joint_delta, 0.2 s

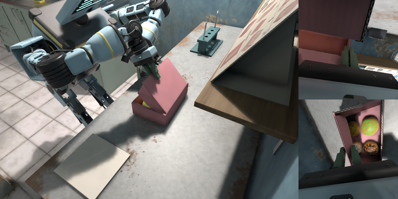R joints 140 20 -88 97 76 -89 -14, 589 -51 172, 52 -1 -85, -85 0 -52, 18. L joints 145 21 -125 126 15 -91 122, 580 90 112, 98 1 -18, 0 100 3, 2. Torso joints 319. Camera 940 -627 657, -41 61 -67, 85 53 -3

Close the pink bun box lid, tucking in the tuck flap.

R497499499498502501500498 L500505501501495508503520
